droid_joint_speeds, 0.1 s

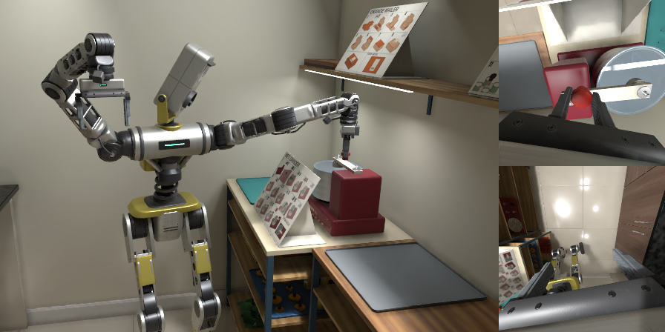R joints -22 147 46 69 -42 112 -156, 402 -280 518, 0 0 -100, 0 -100 0, 110. L joints 112 24 79 67 72 100 143, 293 643 320, 0 0 -100, -83 55 0, 36. Torso joints 416. Base. Camera 1676 -452 749, -87 42 -27, 43 90 2

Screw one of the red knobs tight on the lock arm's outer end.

[0.00, 0.00, 0.00, 0.00, 0.00, 0.00, 0.00, 0.00, 0.04, 0.41, 0.04, -0.89, 0.08, 0.08, 0.55, 0.76, 0.000, 0.000, 0.000, 0.00]
